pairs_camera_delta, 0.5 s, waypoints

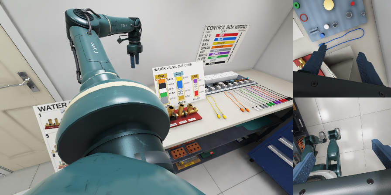R 355 291 -101, 0 78 62, 33 59 -74, 110. L -74 -214 664, -3 78 62, 28 -59 75, 60. Base. Head 71 38. Camera 533, 0 -79 -62

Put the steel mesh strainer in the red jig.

R: position x=+0 y=+0 z=+0 | L: position x=-58 y=+125 z=+147 rotation rx=+3.2 ry=+22.2 rz=+22.1 grip=-26 | base forward=+0 left=+0 turn_left=+0.0
